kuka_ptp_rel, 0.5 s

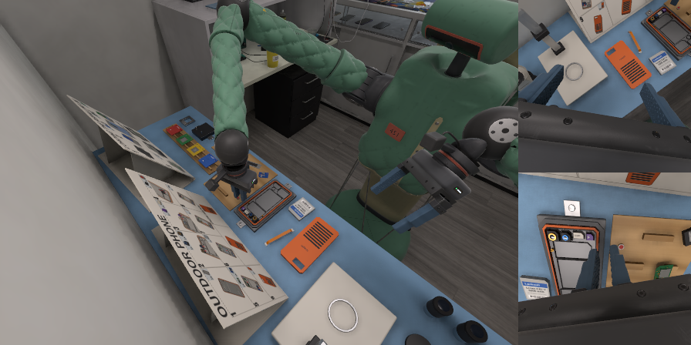R joints -49 137 47 114 113 -68 35, 702 -229 881, 0 0 -100, 34 -94 0, 16. L joints 103 53 -69 142 -100 85 -139, 552 114 1067, 62 -27 -73, -65 -70 -29, 110. Torso joints 460. Base. Camera 914 156 1483, -40 -52 -75, -77 64 -4

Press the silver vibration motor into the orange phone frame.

R: PTP_REL {A1 -2.41, A2 -3.43, A3 0.39, A4 1.01, A5 -3.53, A6 -0.28, A7 -18.89}
L: PTP_REL {A1 -0.04, A2 0.02, A3 -0.02, A4 0.03, A5 -0.05, A6 -0.02, A7 0.01}
